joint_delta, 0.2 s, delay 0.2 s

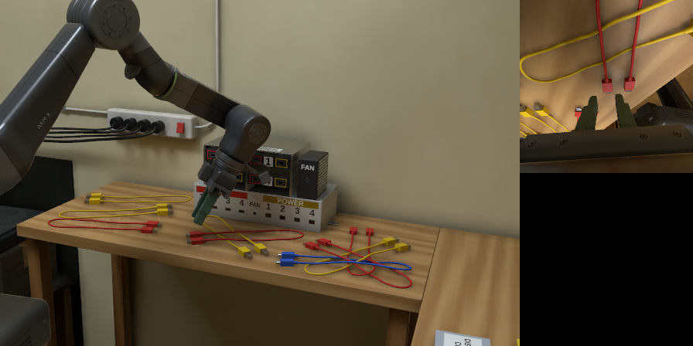R joints 36 53 64 14 89 -153, 470 -312 47, -19 44 -88, -92 -39 0, 27. Torso joints 360. Camera -706 -683 494, 94 19 -27, 20 -98 2

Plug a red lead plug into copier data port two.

R503517494503502489500
